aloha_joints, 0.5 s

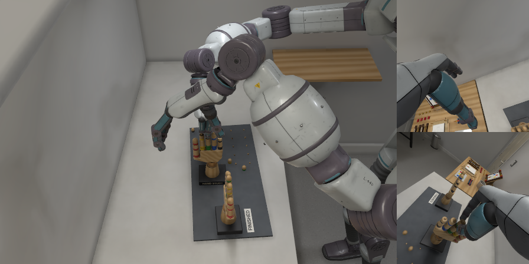R joints 77 41 -67 87 97 -68 -43, 726 -119 265, 1 0 -100, 16 99 0, 3, tips 22 42 153, 24 75 155, 8 56 78. L joints 87 33 -42 90 49 -101 35, 804 205 570, 0 0 -100, -100 0 0, 119, tips 22 14 152, 30 -130 154, 6 -130 154. Torso joints 555. Base. Camera 841 861 1215, -6 -72 -69, -99 14 -5
[1.516, 0.581, -0.738, 1.569, 0.853, -1.758, 0.604, 1.00, 0.022, 0.014, 0.152, 0.030, -0.130, 0.154, 0.006, -0.130, 0.154, 1.340, 0.718, -1.162, 1.516, 1.684, -1.181, -0.757, 0.03, 0.022, 0.042, 0.153, 0.024, 0.075, 0.155, 0.008, 0.056, 0.078, 0.555, 0.000, 0.000, 0.000]

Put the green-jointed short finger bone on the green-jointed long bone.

[1.516, 0.581, -0.738, 1.569, 0.853, -1.758, 0.604, 1.00, 0.022, 0.014, 0.152, 0.030, -0.130, 0.154, 0.006, -0.130, 0.154, 1.335, 0.716, -1.162, 1.512, 1.682, -1.178, -0.762, 0.00, 0.024, 0.052, 0.150, 0.026, 0.065, 0.152, 0.008, 0.056, 0.078, 0.554, 0.000, 0.000, 0.000]
